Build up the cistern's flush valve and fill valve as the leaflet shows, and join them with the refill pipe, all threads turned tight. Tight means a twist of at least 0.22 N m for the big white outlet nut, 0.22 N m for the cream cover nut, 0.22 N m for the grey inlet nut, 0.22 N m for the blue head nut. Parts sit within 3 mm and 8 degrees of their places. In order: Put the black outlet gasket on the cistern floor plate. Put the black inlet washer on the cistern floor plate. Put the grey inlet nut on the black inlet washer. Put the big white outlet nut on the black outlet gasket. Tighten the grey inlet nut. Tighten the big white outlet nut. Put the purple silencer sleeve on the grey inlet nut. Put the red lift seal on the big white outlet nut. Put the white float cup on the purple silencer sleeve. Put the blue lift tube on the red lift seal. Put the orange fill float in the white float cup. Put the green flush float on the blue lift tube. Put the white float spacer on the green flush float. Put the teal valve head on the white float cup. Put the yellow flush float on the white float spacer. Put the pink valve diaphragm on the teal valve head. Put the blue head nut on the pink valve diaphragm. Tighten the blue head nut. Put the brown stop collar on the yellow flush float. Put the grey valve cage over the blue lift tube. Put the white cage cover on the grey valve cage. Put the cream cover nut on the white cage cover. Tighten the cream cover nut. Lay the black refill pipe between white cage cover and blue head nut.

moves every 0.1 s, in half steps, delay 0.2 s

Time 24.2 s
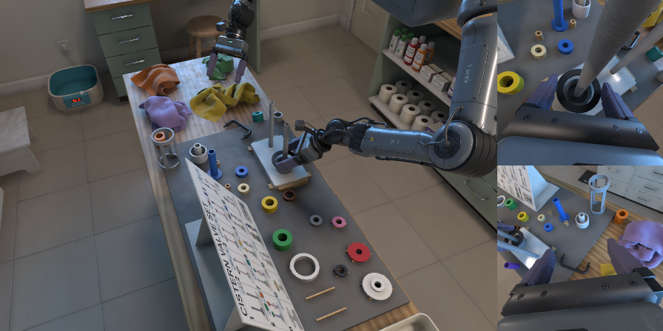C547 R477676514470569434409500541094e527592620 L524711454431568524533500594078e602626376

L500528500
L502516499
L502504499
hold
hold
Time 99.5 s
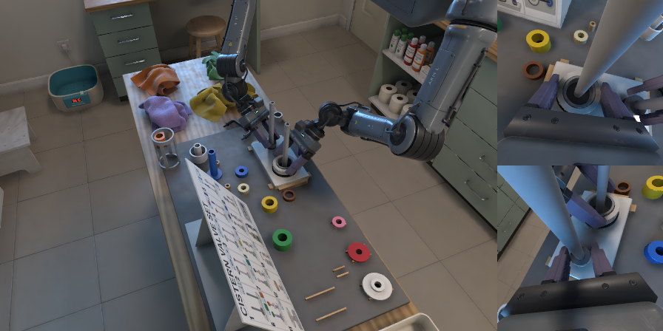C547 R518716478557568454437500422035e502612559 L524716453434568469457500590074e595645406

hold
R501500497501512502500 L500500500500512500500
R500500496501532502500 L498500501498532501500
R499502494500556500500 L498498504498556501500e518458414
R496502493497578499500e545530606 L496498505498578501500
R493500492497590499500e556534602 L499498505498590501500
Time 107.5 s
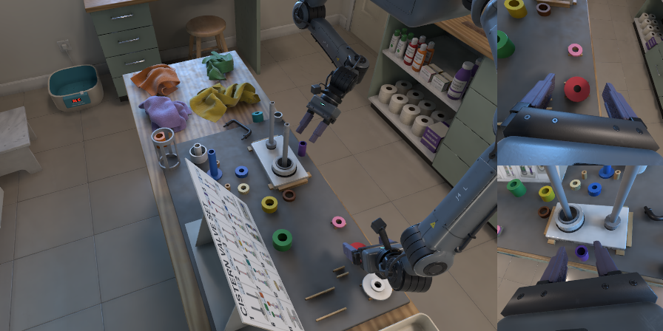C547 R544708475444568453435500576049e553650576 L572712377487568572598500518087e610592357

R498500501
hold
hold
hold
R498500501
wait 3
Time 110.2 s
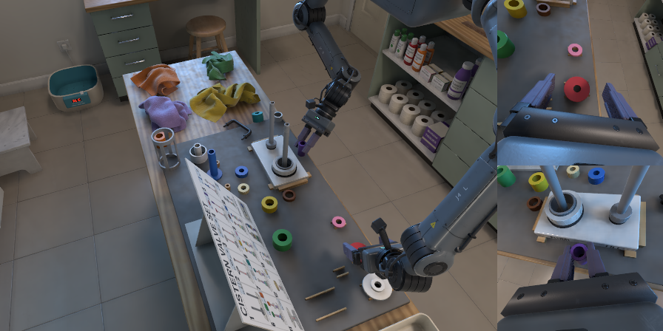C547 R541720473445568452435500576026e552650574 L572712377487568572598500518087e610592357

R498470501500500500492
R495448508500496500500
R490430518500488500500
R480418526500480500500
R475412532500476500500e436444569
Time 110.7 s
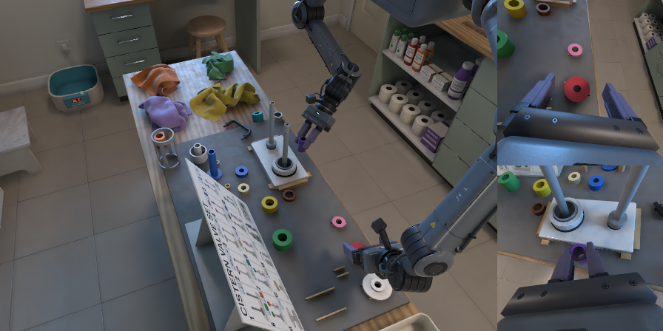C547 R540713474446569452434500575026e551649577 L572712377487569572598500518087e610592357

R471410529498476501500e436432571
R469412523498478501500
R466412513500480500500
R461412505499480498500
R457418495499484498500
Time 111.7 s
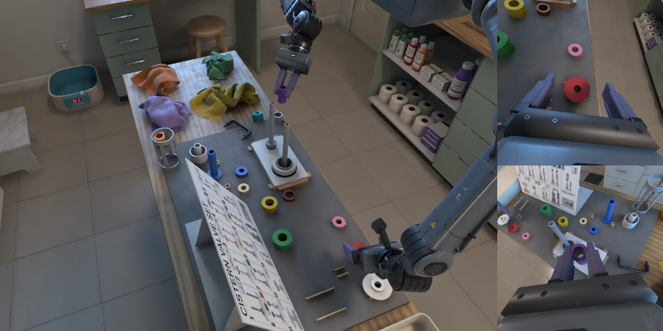C547 R522668480464568436413500549026e522616602 L572713377487568572598500518087e610592357

R482510497
R493506500
hold
hold
R500500500
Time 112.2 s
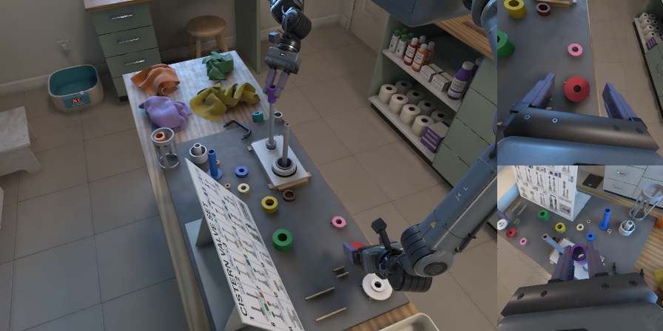C547 R515666477464568436413500549026e519613600 L572713377487568572598500518087e610592357

R501504502 L498504501
R501510502 L498512504
R501520502 L500520507
R501528502 L498526508
R500540500 L496526509
R500560500e509520492 L498526508
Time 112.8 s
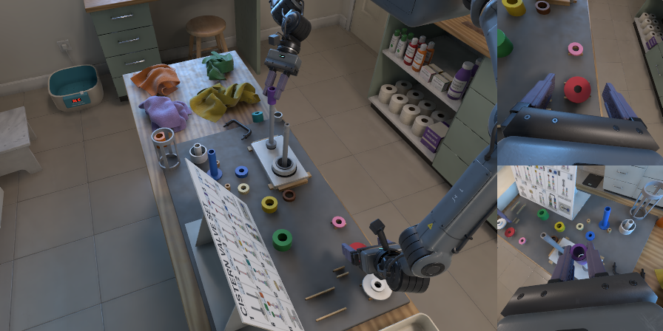C547 R515669478464568436413500549026e520614600 L572715378487568572598500518087e609594358

R500574500 L499522505
R500578500 L499518505
R500580500 L499510503
R500580500 L500504500
R500578500
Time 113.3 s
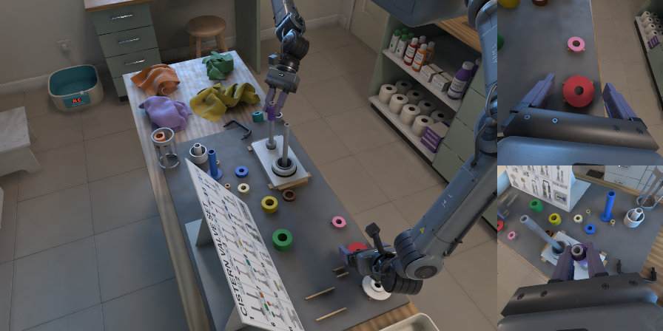C547 R515686478464568436413500549026e523620598 L571722380487568572598500518087e607600360

R499574503
R499562503
R500546500
R500528500
hold
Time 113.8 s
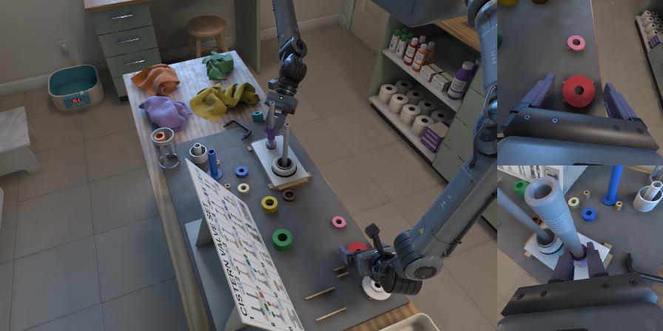C547 R515707478464568436413500549026e527628593 L572722380487568572598500518087e607601360

hold
R500500500500500500540 L500500500500500500461
R500500500500500500540
R500500500500500500540
R500500500502500499540
R500500500502500499540
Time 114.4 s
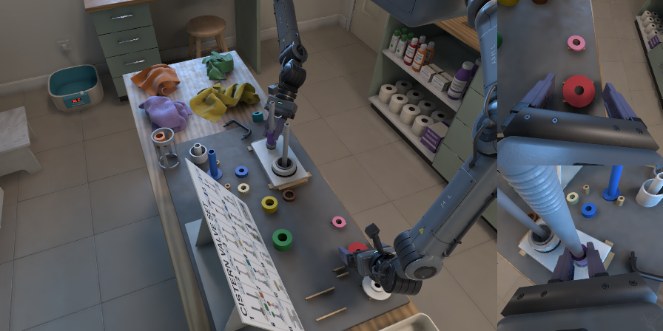C547 R515710478464568436413500549026e527629591 L571722380487568572598500518087e607601360

R500500500500500500540
R500500500498500501529
hold
hold
hold
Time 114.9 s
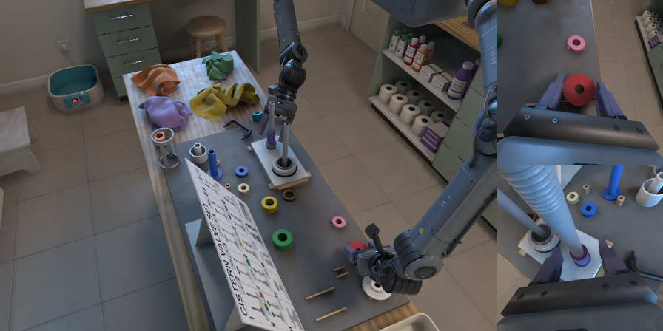C547 R515710478464568436413500549067e527629591 L571722380487568572598500518056e607601360

R501498502 L500496500
R507488512 L499480503
R514476527 L497462507500498500500
R514466543 L486448520502492499500
R509462553 L474440539503488501500
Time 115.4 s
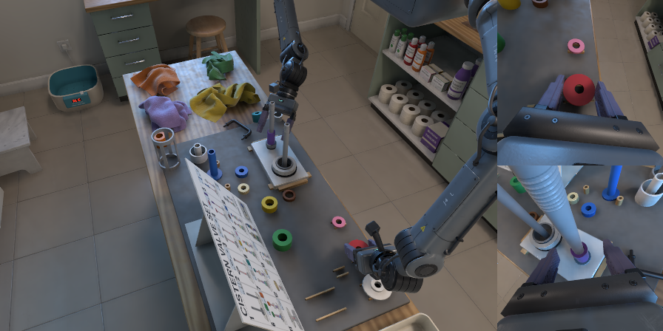C547 R516708480464568436413500549080e527629593 L571719381486569571598500519056e607599359

R494468560 L465436558501484502500
R478476557 L459436567500480500500
R460486545 L453438570500478500500e548478494
R445496528 L454440572500480500500e546488498
R431504513 L454442572500480500500
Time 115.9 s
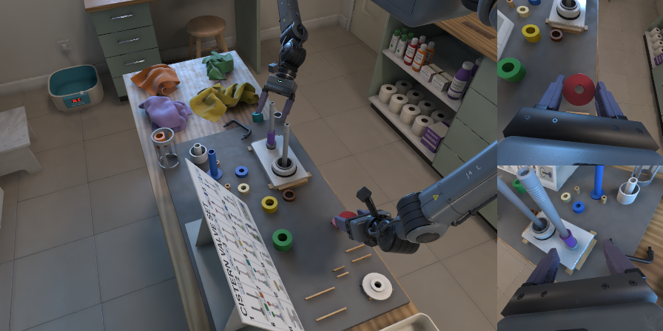C547 R515700495464568436413500549080e529618606 L563702394476568569594500533056e618586355

R422510502 L453444573501480502500
R411514495e470492478 L451448574503482501500
R407516488 L452450575502482499500
R404516480 L452450575500482500500
R408516476 L453452577500480500500
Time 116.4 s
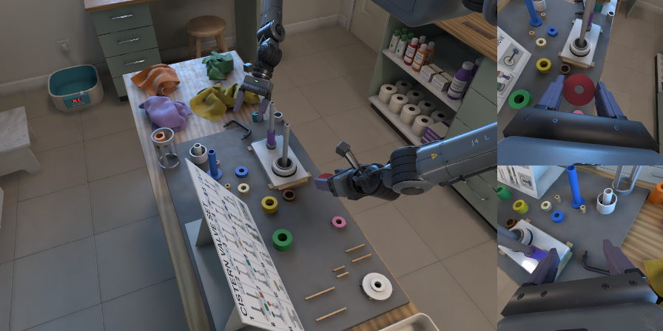C547 R493702496464568436413500549080e524613606 L549687415464568563586500550056e626584355

R415514467 L451454578501480502500
R421512461 L450456579501480502500
R430510453 L450460579500478500500e439514504
R439508448 L451466578500476500500e428516508
R445508447 L454474572500478500500
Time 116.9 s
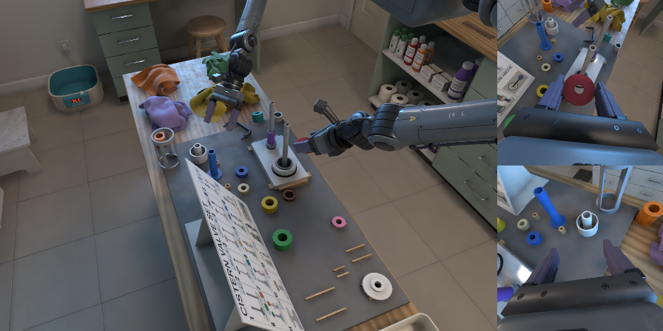C547 R469706488464568436413500549080e516616593 L536674437452568555575500566056e618586355

R453512449 L460484566500484500500
R468518463 L471500548500490500500
R484518477 L481510530500494500500
R495514491 L492508514
L498502504
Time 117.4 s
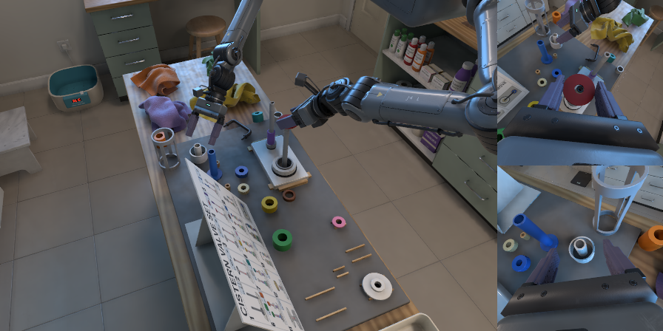C547 R456710475464568436413500549080e511620576 L525670454444568547564499577056e599592359

hold
hold
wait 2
R498508497 L503504498
R496516493 L507510496
R496526489 L504514495
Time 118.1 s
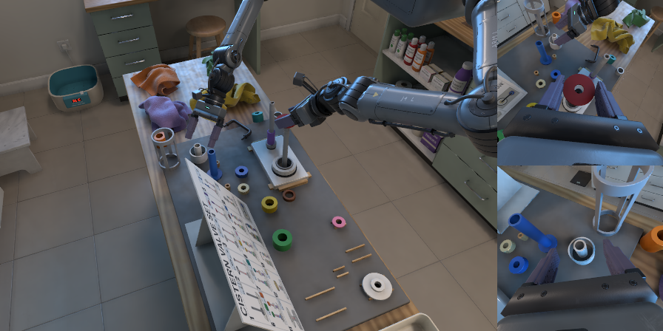C547 R456711474464568436413500549080e511621574 L524670455444568546563500577056e597593360

R495532487 L502520499
R492532486 L500536500
R491528489 L502558499
R496522493 L502580499e484536516
R497516495 L502592499e480540521
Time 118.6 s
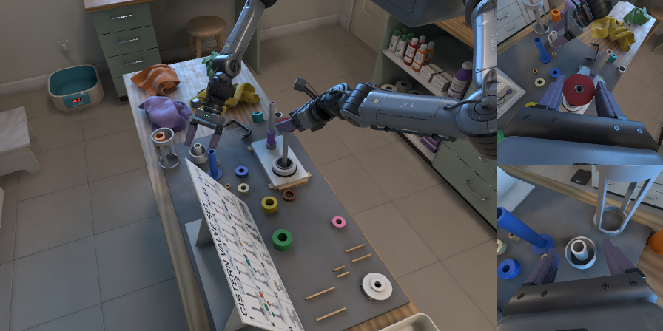C547 R454718471464568436413500549080e512625567 L525675455443568547563500577056e598596361

L503594498e484546524
R500502500 L503594498e485546525
L503594498e484546528
L503590498e485544530
L503576498e488538526
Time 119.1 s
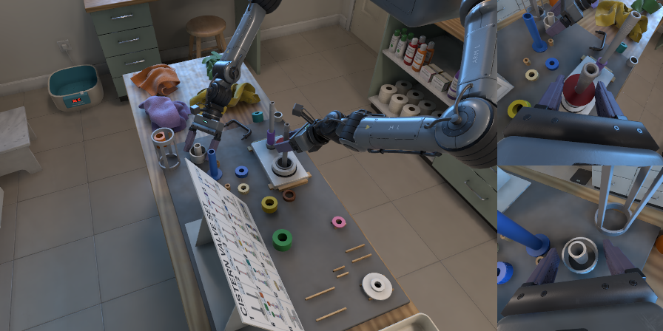C547 R454722470464568436413500549080e513627563 L525696455443567547564499577056e594606366

L503560498e490528522
L503544498
L503532498
L503524498
L503520498
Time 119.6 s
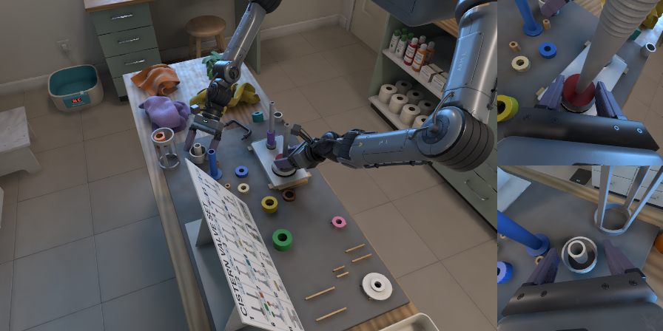C547 R453722470464568436413500549080e513627562 L525712455443567547563500577056e592615372

L503520498
hold
L503510498
L503500498
L503498498
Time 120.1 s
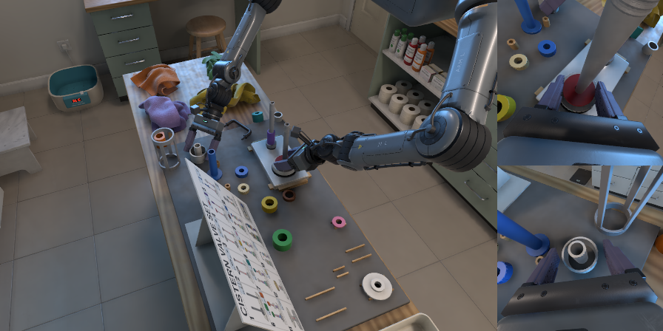C547 R454722470464568436413500549080e513627562 L525713455443567547563499577056e592616372

hold
hold
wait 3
R501502497
hold
R503502498
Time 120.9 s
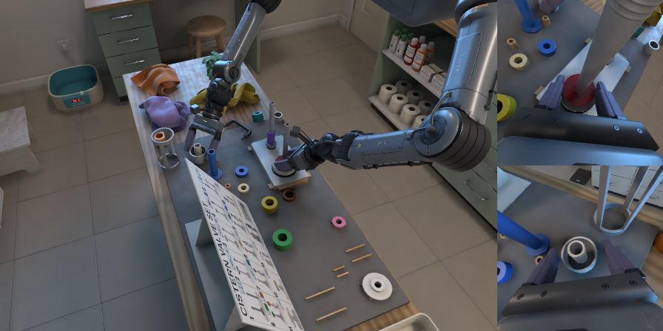C547 R453722470464568436413500549080e513627562 L525713455443568547563500577056e592615372

hold
hold
R500500500502500499469 L503498498500500500514
hold
hold
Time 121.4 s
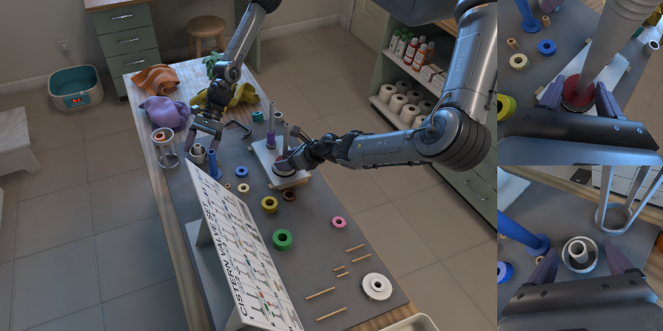C547 R454722470464568436413500549080e513627562 L525713455443568547563500577056e592615372

hold
hold
hold
hold
hold
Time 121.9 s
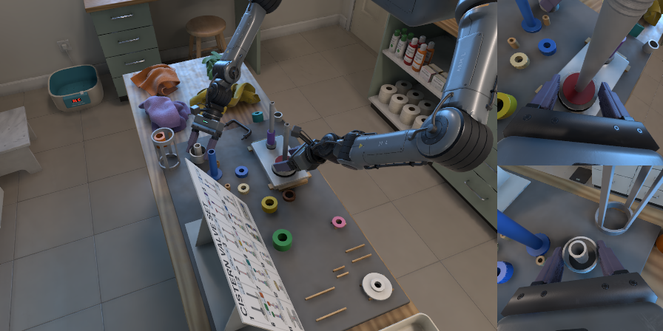C547 R454722470464569436413500549057e513626562 L525713455443568546563500577070e592615372

R500496500 L502498499
R503478501500500500490 L513486490
R505456501 L525474476
R524436502 L527470460
R547424504 L523472449
R563420509 L507482442
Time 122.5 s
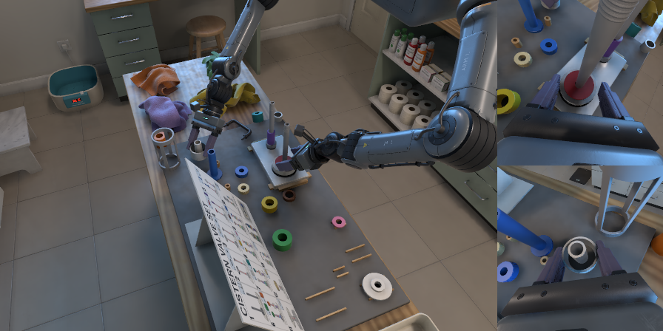C547 R454717470464569437413500549057e511624566 L528710452443568546563500577070e595613369

R570418507 L488494442
R570416507 L464500456
R570416507 L447502474
R570416507 L426502493e450500514
R571418506 L411504507
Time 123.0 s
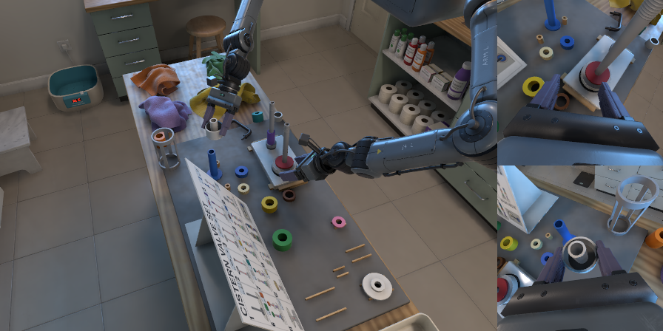C547 R471695472464569437413500549057e511616585 L527706438443568547563500577070e601605363

R574422507 L400502516
R578428509e502474527 L398502521
R578442509e503482521 L397504522
R580458508e508494516 L397504522
R584478508e513508513 L404506518
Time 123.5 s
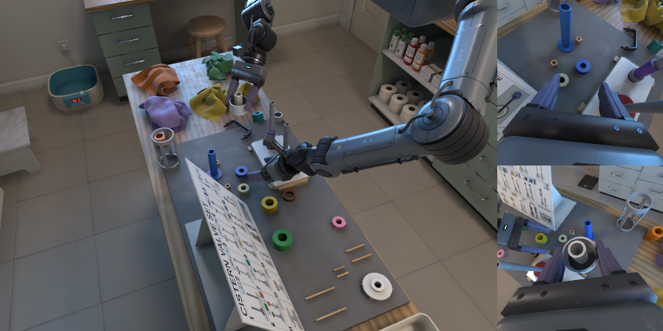C547 R492672475464568437413500549057e512608595 L502707440443568547563500577070e584608371

R581494510e516516511 L417510517
R562508507e517520509 L445516514
R540514504e516520504 L468520510
R520512502e508510502 L486514504
hold
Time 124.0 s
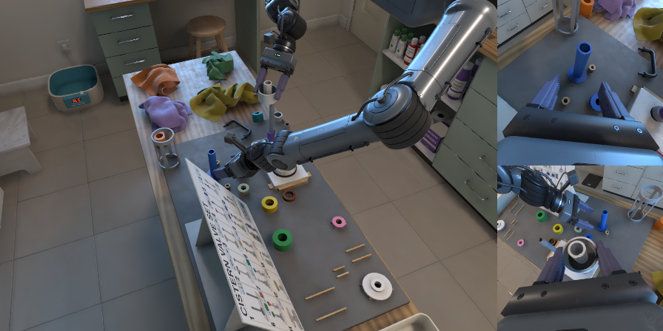C547 R513667477464569437413500549057e516610599 L479709445444568547564499577070e568612385

hold
hold
hold
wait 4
R500506500 L493506504500500500476
R500514500 L486512511
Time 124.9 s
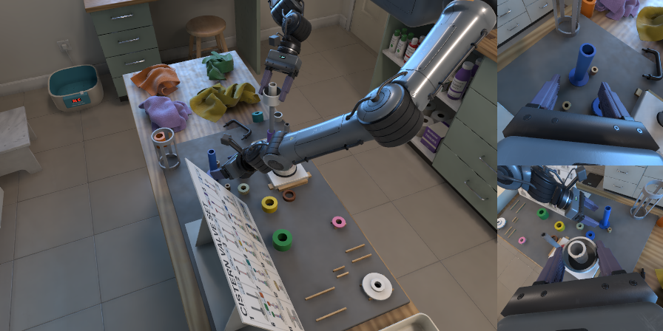C547 R515669478464569436413500549057e517612599 L477711446443568547563500577070e567613387

R500520500 L477516521
R500526500 L471520522
R500542500498500501500 L471520522
R500558500 L475518520
R502568499 L481516516
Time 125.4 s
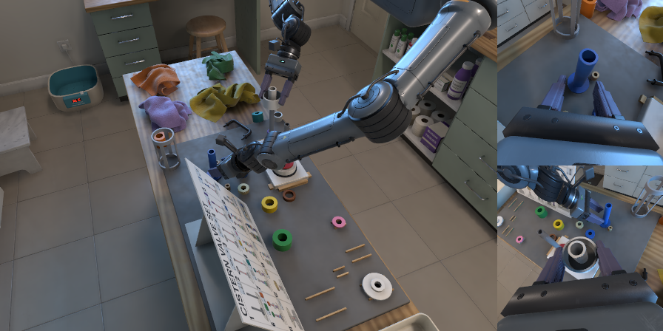C547 R515673477464569437413500549057e518614599 L472714449444568547563500577046e563616394

R500574500 L487510510
R500572500 L493504504
R500566500
R500550500
R501532502
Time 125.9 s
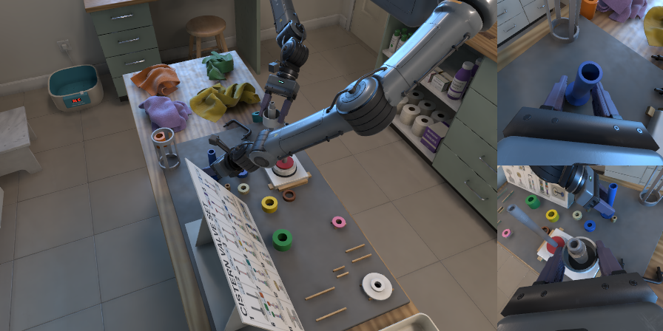C547 R515692477464568436413500549057e522621596 L467718453443568547563500577046e560619402

R500516500
hold
hold
hold
R500500500500500500513 L500500500500500500470
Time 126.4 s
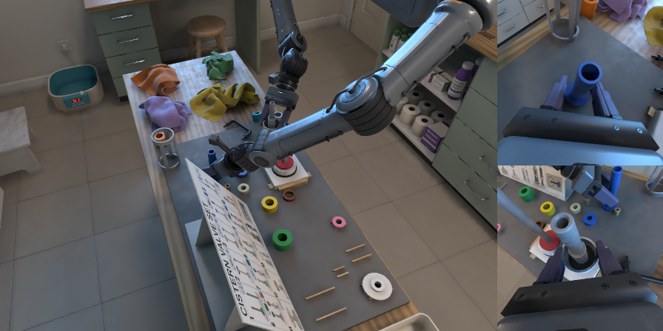C547 R515700477464568436413500549057e523625593 L467718453443568547563500577046e560619402

hold
hold
hold
hold
hold
R505492509 L500492500
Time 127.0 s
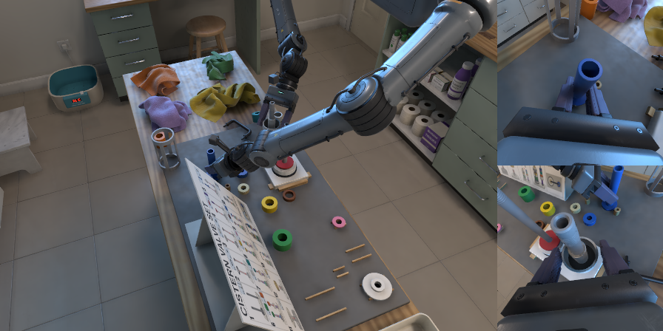C547 R515700477464568436413500549070e523625593 L467718453443568546563500577025e560619402

R512478523 L500480500
R514466543 L504464500
R510460564 L513452502
R497466569 L526444501
R480478563500502500500 L539440502
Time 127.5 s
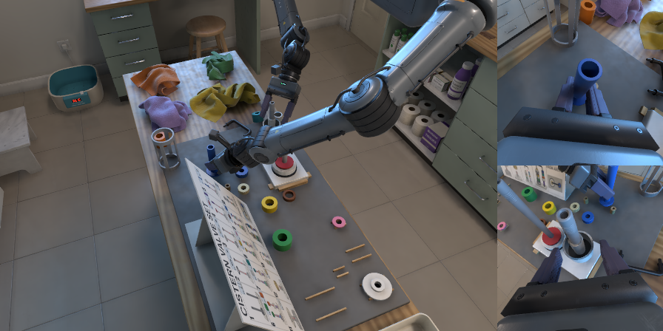C547 R518694484464568436413500549070e524621599 L468712453443568546563500578025e561617398

R457490545500504500500 L545436501
R433502528500508500500e487466513 L548436502
R410510517500510500500e480478498 L548438502
R397516508500512500500e481492488 L548438502
R393520501500514500500e478500478 L550438502
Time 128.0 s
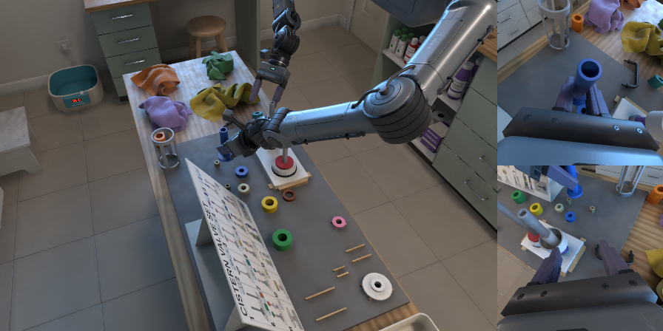C547 R506691498461568438415500553070e526609611 L480695453443568546563500578025e567606382

R394522494500514500500 L549438503
R393520492500514500500 L548440502
R393520492500514500500 L548440502
R393522492502516499500 L550440502
R392520490500518500500 L555444502e532464472
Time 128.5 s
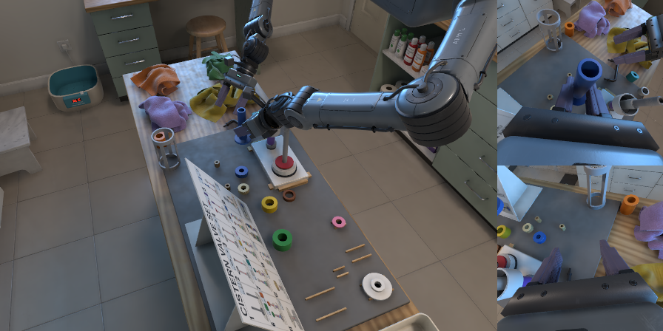C547 R476696497454568443423500563070e519609604 L494677454443568546563500578025e576597371

R393520489500522500500 L555450502
R394520491500524500500 L553460503
R392518490501528502500 L556472504
R391518493503536501500 L560482503
R397518492500538500500 L559492502
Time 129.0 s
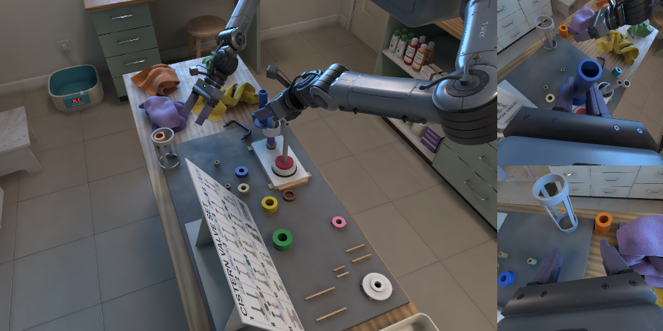C547 R446702495443568453437501577070e513615590 L509664455443568546563500578025e586589363

R407518493500536500500 L552502501
R429520494500528500500 L542510503
R455520495501516502500 L529514501
R476518498503508501500 L517512501
hold
